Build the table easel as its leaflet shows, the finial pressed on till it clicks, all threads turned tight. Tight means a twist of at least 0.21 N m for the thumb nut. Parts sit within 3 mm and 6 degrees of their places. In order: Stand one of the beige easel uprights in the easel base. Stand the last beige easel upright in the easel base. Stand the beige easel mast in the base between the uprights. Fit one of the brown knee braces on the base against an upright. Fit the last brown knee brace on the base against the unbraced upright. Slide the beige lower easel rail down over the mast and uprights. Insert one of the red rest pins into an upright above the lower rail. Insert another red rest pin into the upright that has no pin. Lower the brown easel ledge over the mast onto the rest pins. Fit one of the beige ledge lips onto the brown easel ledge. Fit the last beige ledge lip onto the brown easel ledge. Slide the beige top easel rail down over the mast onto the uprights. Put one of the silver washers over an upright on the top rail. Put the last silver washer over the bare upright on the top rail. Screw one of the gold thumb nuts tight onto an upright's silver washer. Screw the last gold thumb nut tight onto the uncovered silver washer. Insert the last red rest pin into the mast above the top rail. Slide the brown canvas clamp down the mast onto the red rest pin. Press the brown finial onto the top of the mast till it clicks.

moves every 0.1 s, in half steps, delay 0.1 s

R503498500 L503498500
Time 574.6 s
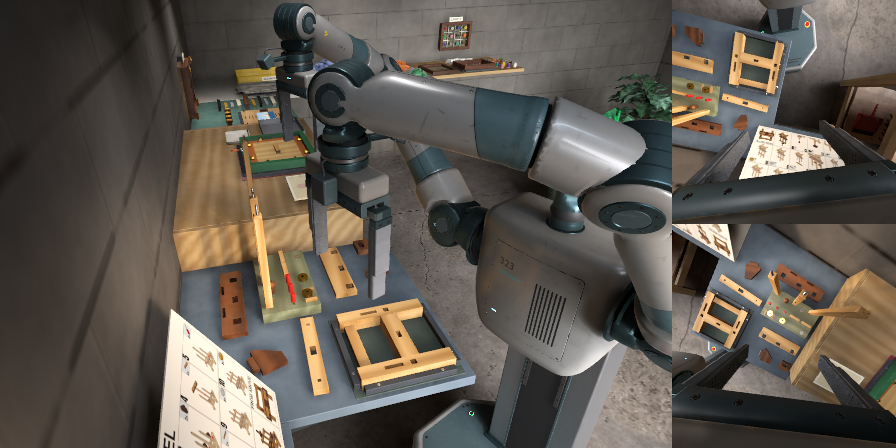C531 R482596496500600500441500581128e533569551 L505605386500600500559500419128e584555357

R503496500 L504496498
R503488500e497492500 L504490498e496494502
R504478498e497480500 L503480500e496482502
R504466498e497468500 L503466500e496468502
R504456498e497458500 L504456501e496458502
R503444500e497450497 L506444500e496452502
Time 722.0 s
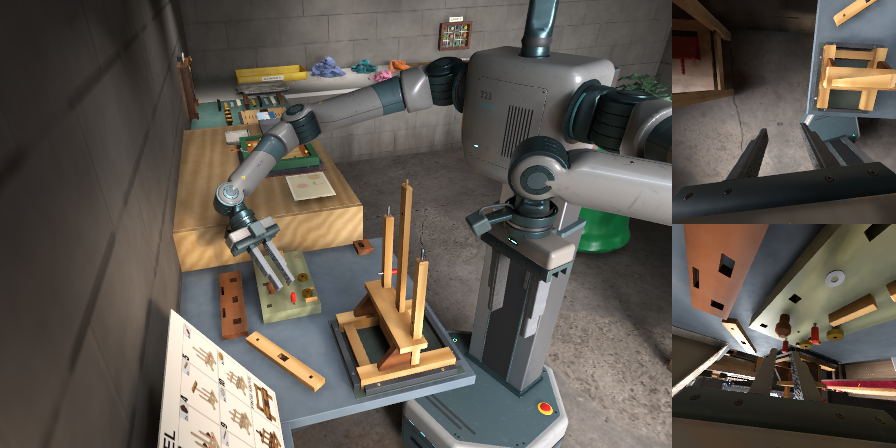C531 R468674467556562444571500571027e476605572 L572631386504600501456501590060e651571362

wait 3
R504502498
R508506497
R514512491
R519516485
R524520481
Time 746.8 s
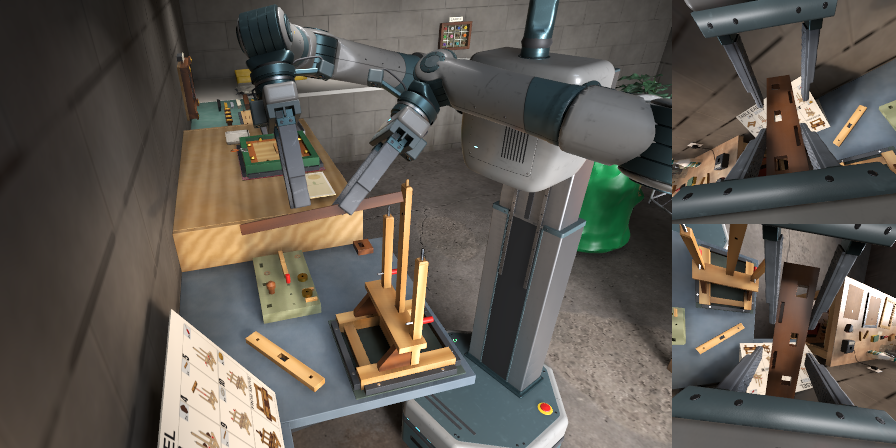C531 R487583405517588456520453414078e489545517 L503587403439564453483547587060e604552375

R477534608506464511460 L513488515507522498500
R474554617506458514466 L519484521510530496500
R476568621506454514500 L525480524513538495500e564504473
R477572619506452514500 L529478525514542494500
R479578618507452515500 L530476526514544494500
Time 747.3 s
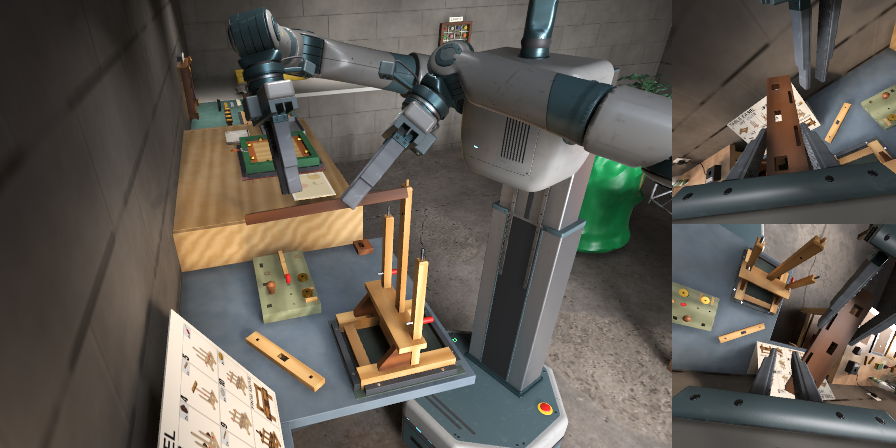C531 R481593429520591465550460423026e479551535 L507584406433569472504541591060e615552370

R479582615507452515500 L532476528514544494500
R478588609507452515500 L532476528515544495500
R477592605509454514500 L533478529515544495500
R478598601509454514500 L533480529515544495500
R480600597506454514500 L535482530513544495500
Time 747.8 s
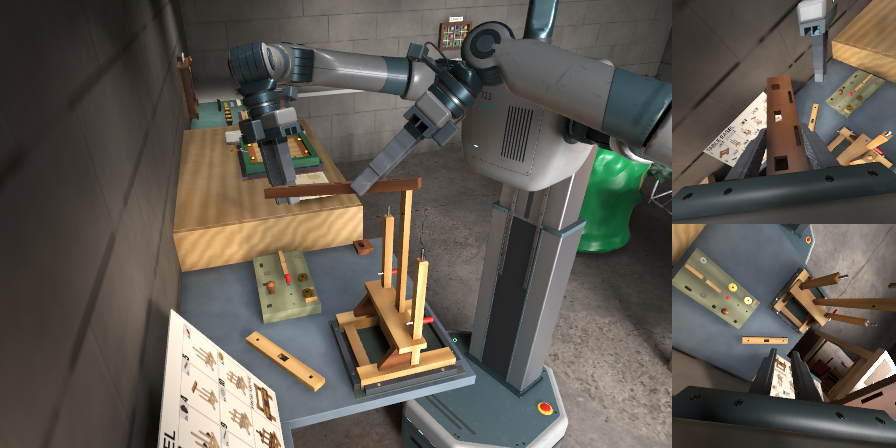C531 R476610450520595476575469441026e474561551 L513581411432573499532531589060e628555366

R481606592506452514500e488548553 L537486530514544494500
R481608590507452515500e491544547 L539490532514544494500
R482610585507452515500 L540492530515542495500
R481610584507454515500 L542496529515542495500
R481612581506454514500 L542502529514544494500
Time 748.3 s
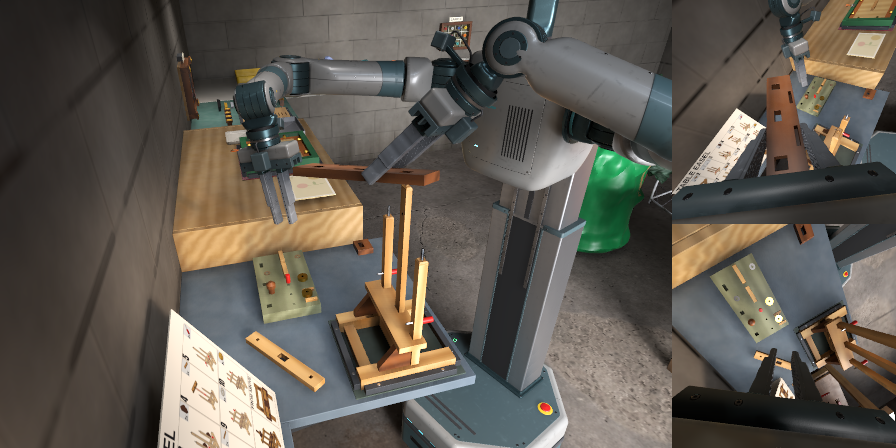C531 R472633468516598487593481470026e472571563 L520579417439574528560520577060e633560364

R481612581507454515500 L543504527514544494500
R481614578507452515500 L542506529514544494500
R481614578507452515500 L543510527514544494500
R482614577506452514500 L543510527515544495500
R482610577506454514500e505542541 L543510525515544495500
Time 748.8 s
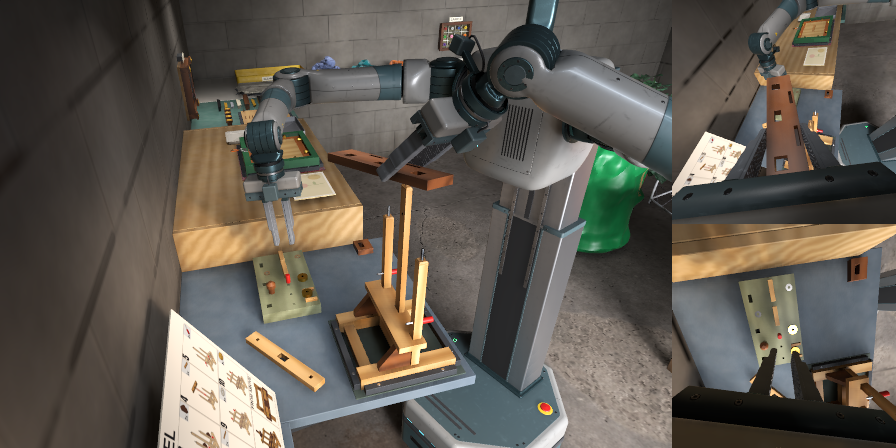C531 R467657485508600496600492503026e472581573 L529581423456573553583510555060e632567364

R483602567505460513500e505536532 L543512525514542494500e479528502
R486588555505468513500 L540514522514540494500e475526503
R492562537503478508500 L533518518511534494500e477522503
R496538521 L526520514510526496500
L517520508
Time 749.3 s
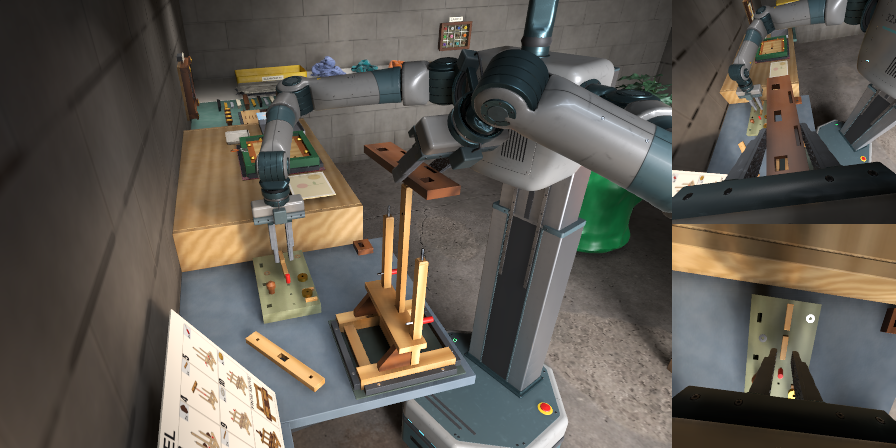C531 R464676496500600500596500527026e473587579 L537584427477568570595502530060e629572364

R502508504500498500500 L510516504
L506508503500502500500
L503504503
hold
hold
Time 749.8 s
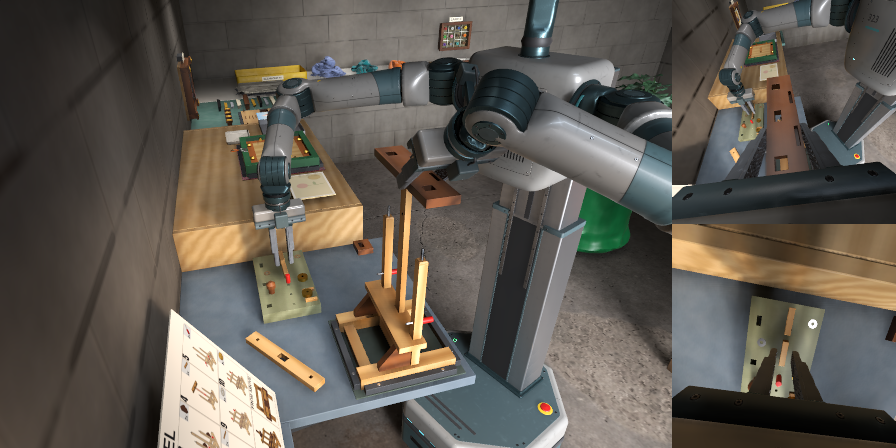C531 R463678497500600500596500529026e473588579 L538587428480567571597501526060e629574364

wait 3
R501496499
hold
R501496499
hold
R503498500
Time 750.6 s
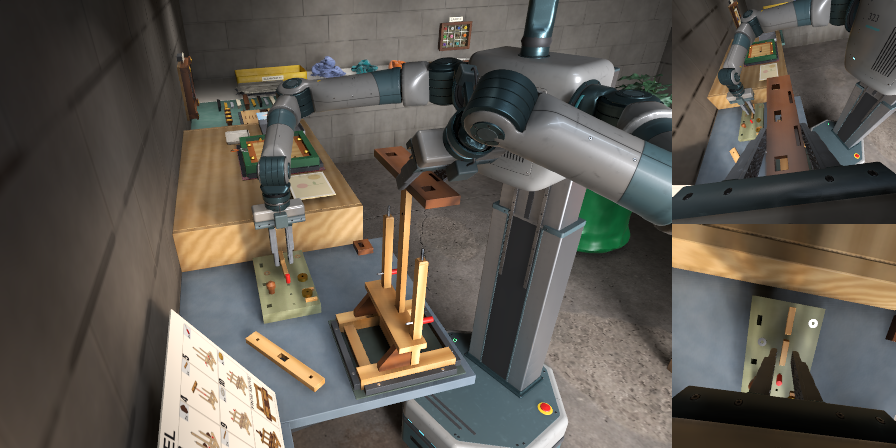C531 R463678497500600500596500529026e473588579 L538587428480567571597501526060e629574364

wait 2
L503498500
L503500500503500500500
L503504500506498500500
L501508501
L501512501
L503512503
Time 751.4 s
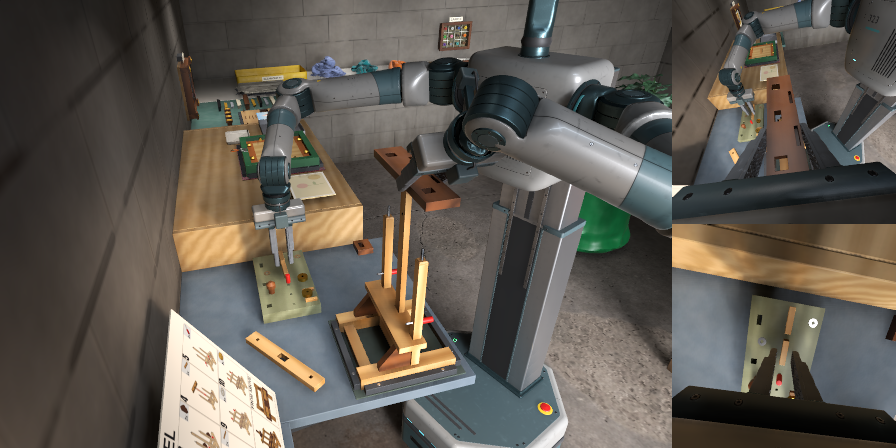C531 R464678496500600500596500529026e473588578 L538588428480566573596500526060e629576364

L503512503
L503512503
L501512501
L501512501
L503512500
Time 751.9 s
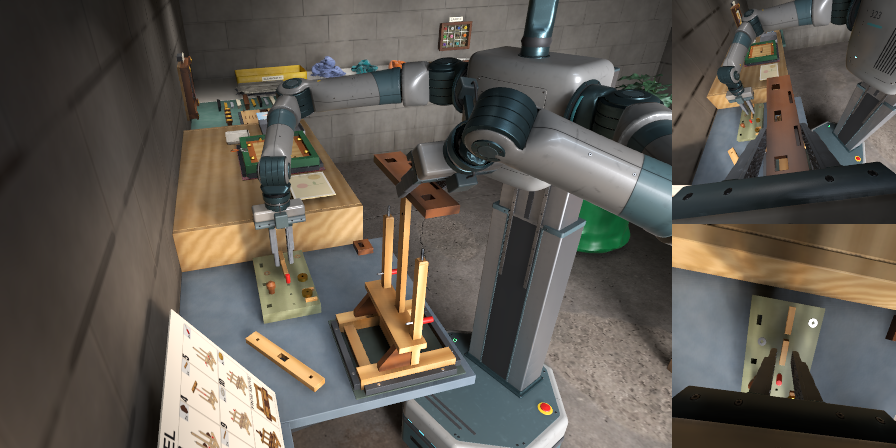C531 R464678496500600500596500529026e473588578 L538591428480566573596500526060e630577364

L504508501
hold
L503500503
hold
hold
hold
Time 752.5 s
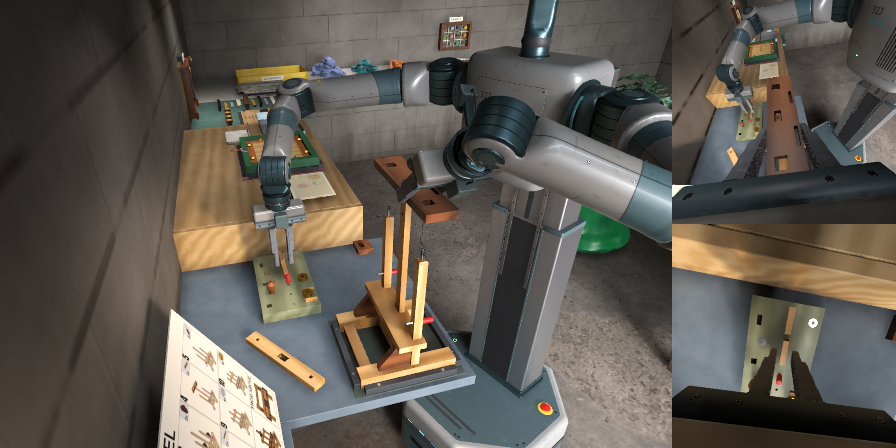C531 R464678496500600500596500529026e473588578 L538593428480566573596500527060e630578364

L501506501
L501518501
L502542504
L502566504
L501586501
L501594501
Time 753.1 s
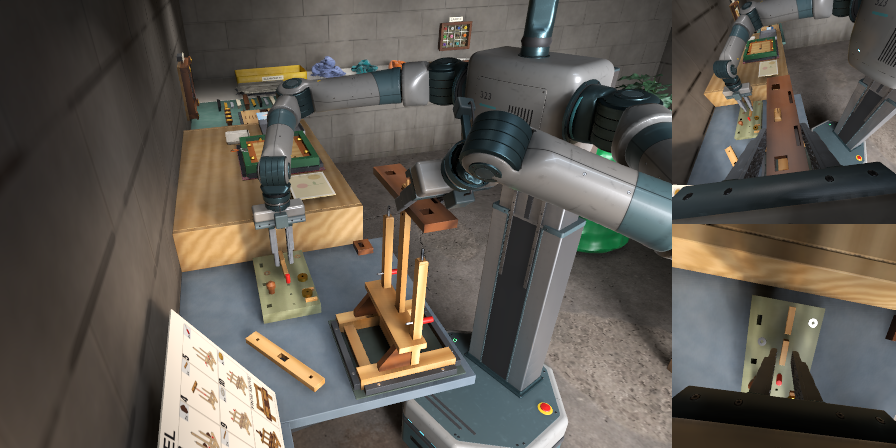C531 R464678497500600500596500529026e473588578 L538601428480566573596500526060e632583364

L503590500e509540503
L501582501
L503572500
L501570501
L501578501
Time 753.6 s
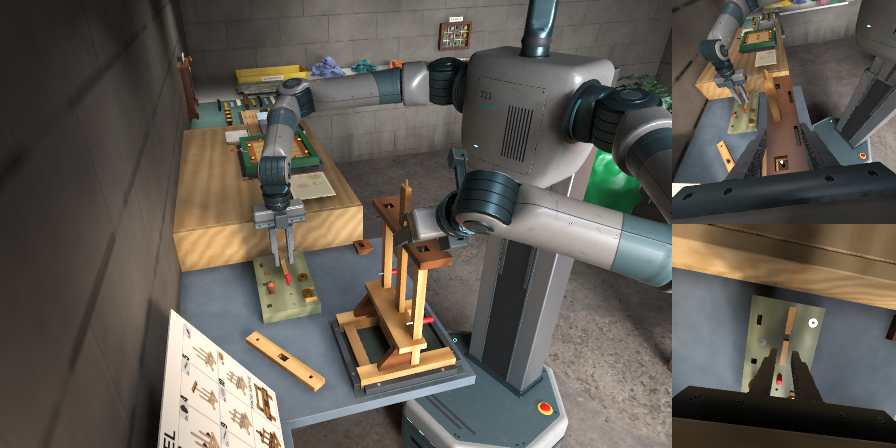C531 R464678496500600500596500529026e473588578 L538619428480565573596500526060e634591364

L501590501
L501598501
L503602500
L501602501e499544510
L501598501
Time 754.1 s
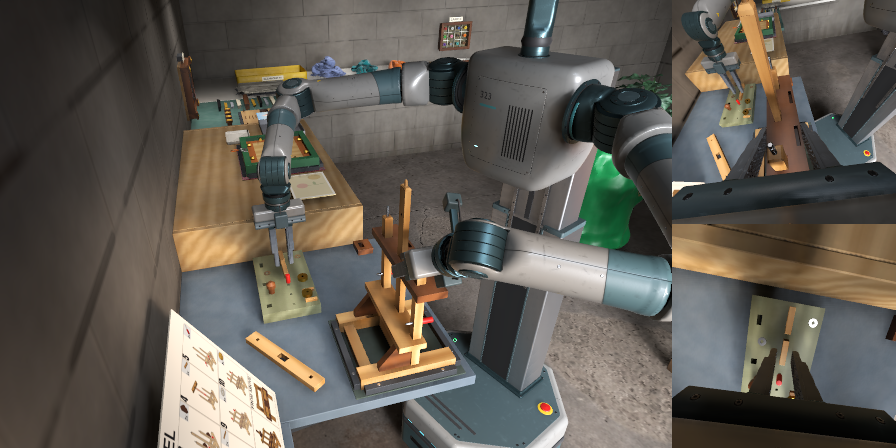C531 R464678496500600500596500529026e473588578 L538639428480565573596500526060e636601366

L501584501
L503568500
L503544500
L501524501
L501510501
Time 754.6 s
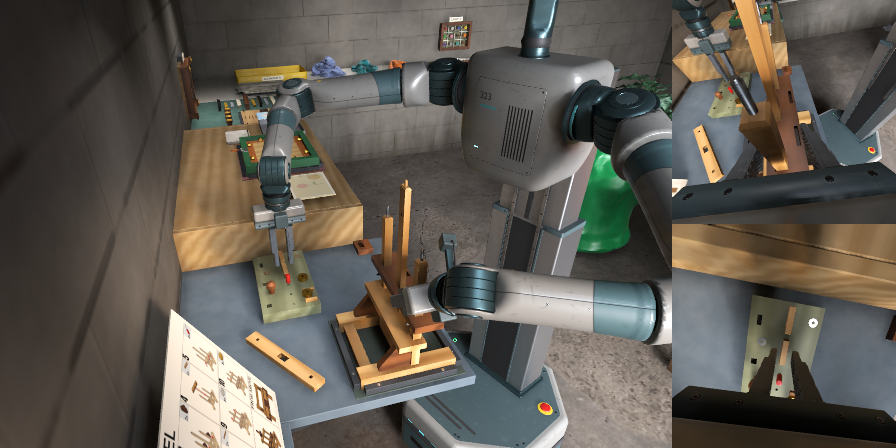C531 R464678496500600500596500529026e473588578 L538655428480565573596500526060e636607367

hold
hold
hold
R501504501 L501500501500500500510
R501510501
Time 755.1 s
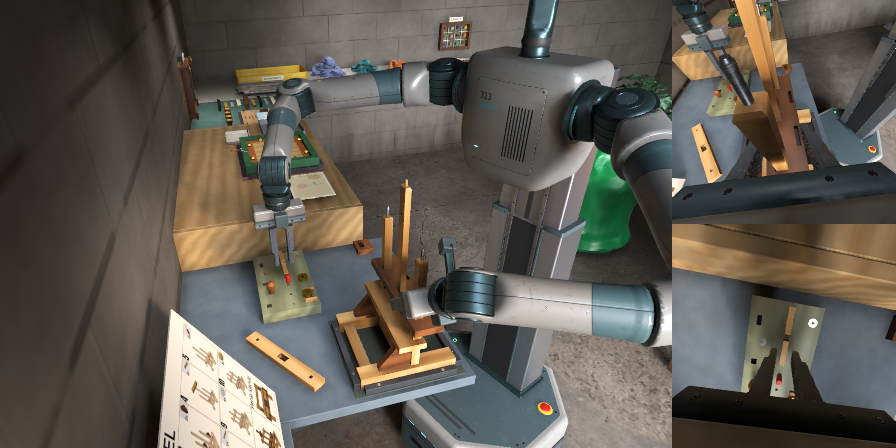C531 R464678497500600500596500529026e473588578 L538656428480566573596500526060e636607367

R502520504500502500500
R502528504 L503496500
R502530504 L504490493
R503528503 L507480484
R503520503 L511468469
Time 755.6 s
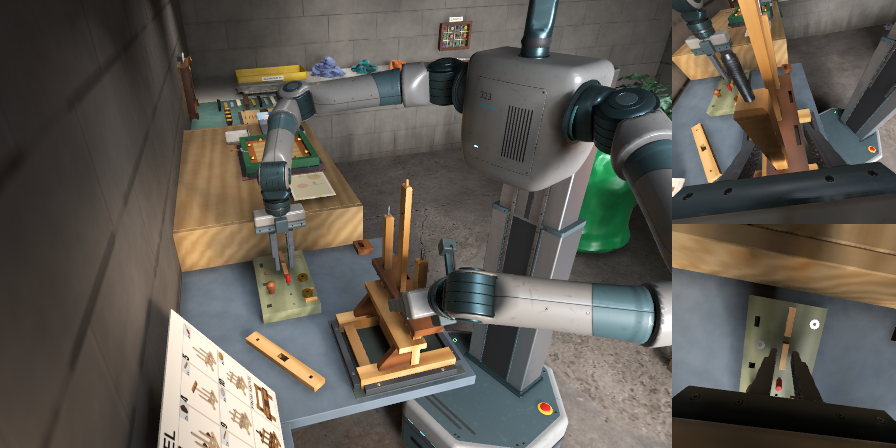C531 R463684497500600500596500528026e473591578 L538655427480566573596500526070e636607367

R501512501499500501474 L513458457
L512458459
L512466467
L507478481
hold
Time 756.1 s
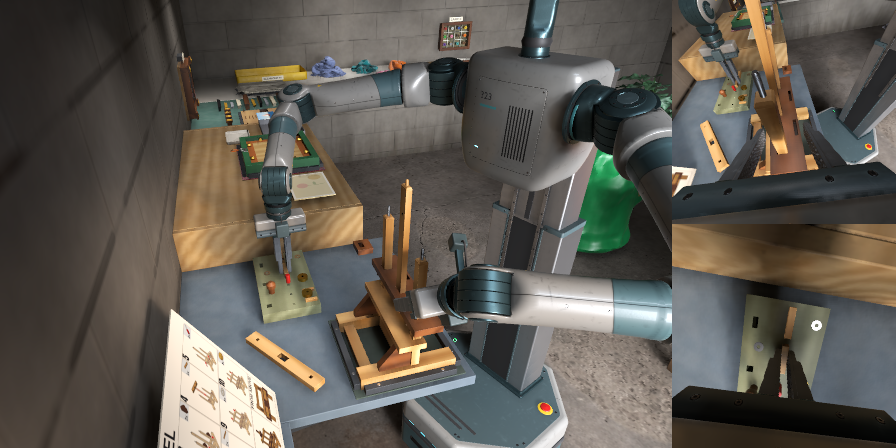C531 R463685497500600500596500528011e473592578 L540648419480566573596500526070e639603366

hold
hold
R501494501
R503484500
R503464500
R506446500
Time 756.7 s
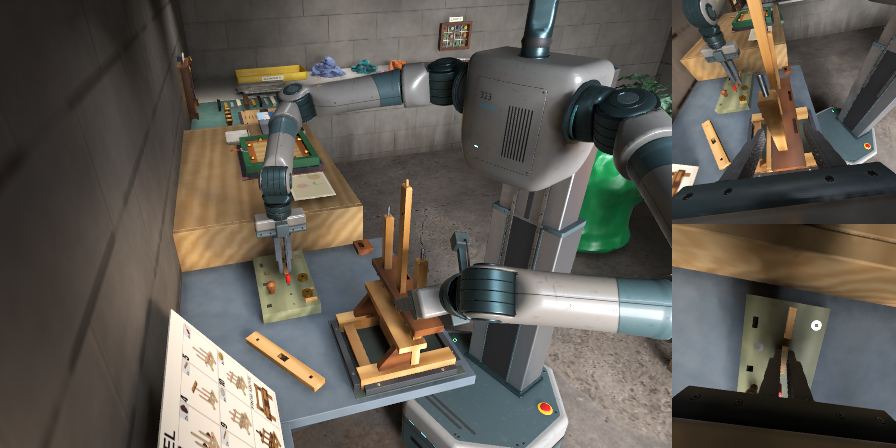C531 R463684497500600500596500528011e473591579 L540647419480566573596500526070e639603366

R517428494
R532418487499502499500
R552406478497502497500
R569398472497502497500e495454485
R581392467496502496500e494448480
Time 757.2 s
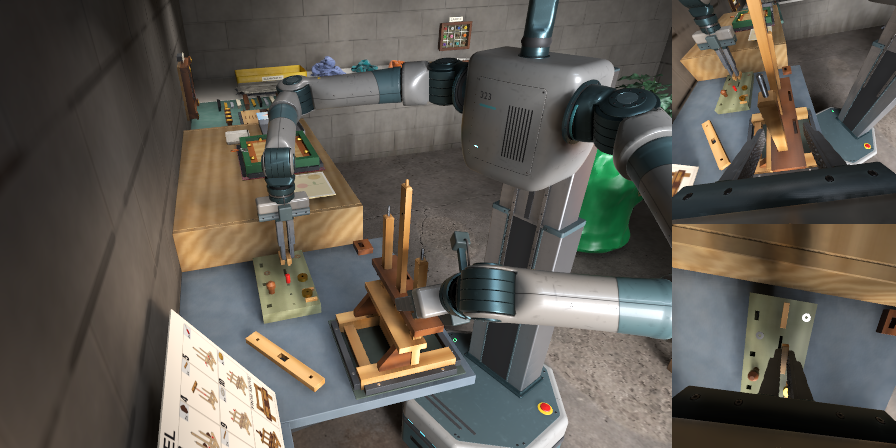C531 R469668494500600498596500527011e472583579 L540647419480566573596500526070e639603366

R590390470 Le494500500
R593392472496502496500
R594390477 L501496501
R599396481
R603398482498500496500
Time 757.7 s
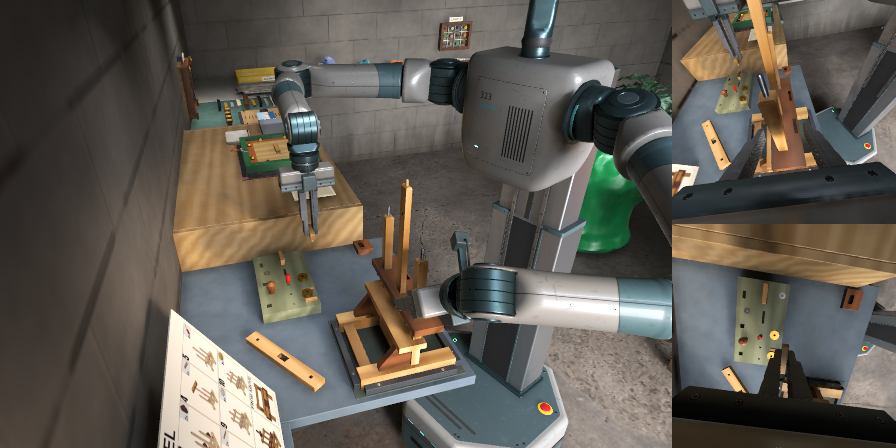C531 R487646488502600495597500526011e472571574 L540647419480566573596500526070e639602366

R606402482
R609406482
R613412481500500497500
R618420478
R622432473e514442413
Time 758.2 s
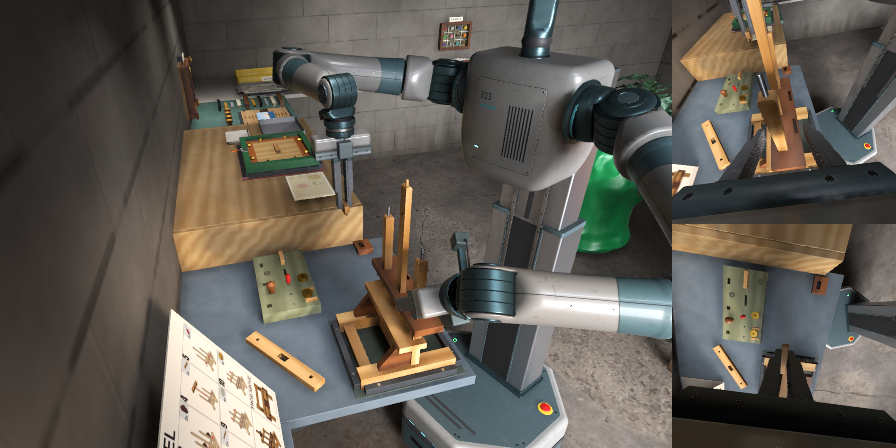C531 R510626484503600494597498526011e473560563 L540647419480566573596500526070e639602366

R625446468501500499500
R626462458
R626476446503500500500
R616490431
R599498417503500500500e548480363
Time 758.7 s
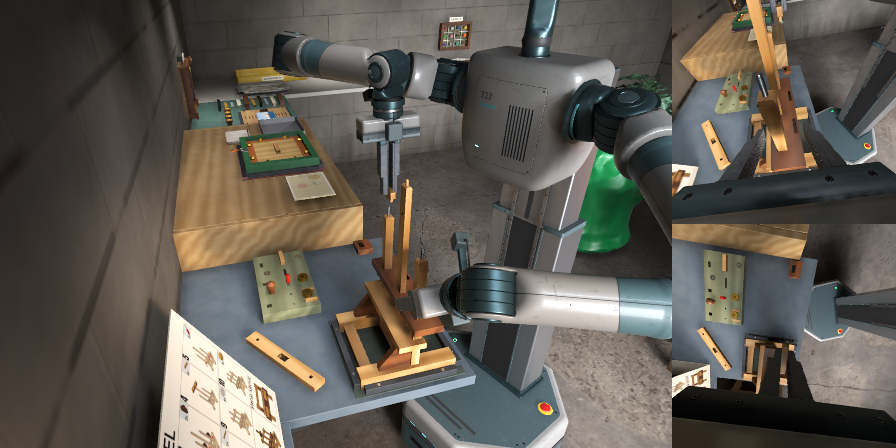C531 R536617475503600496597498526011e479550538 L540647419480566573596500526070e639602366

R559506404503500503500
R519512396503500503500
R479522403503500503500
R457538417502500504500
R458562443502500504500
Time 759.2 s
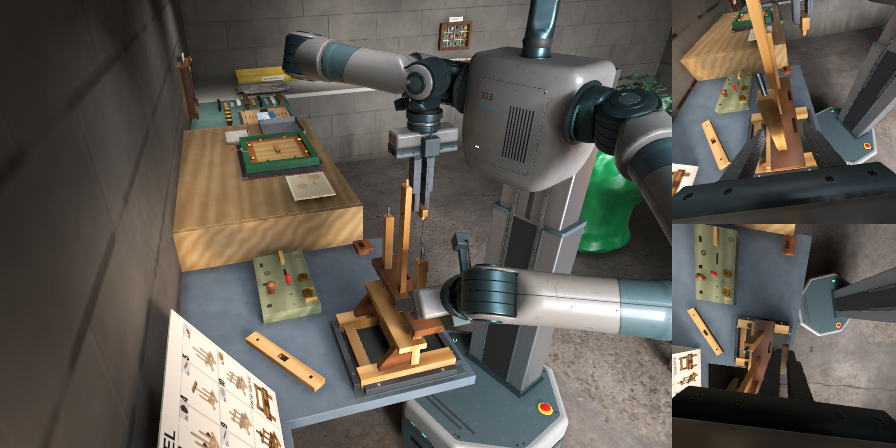C531 R544619455502600500597499525011e487551518 L540647418480566573596500526070e639602366

R468582467
R483600486
R493604496
R497598503
R502582504
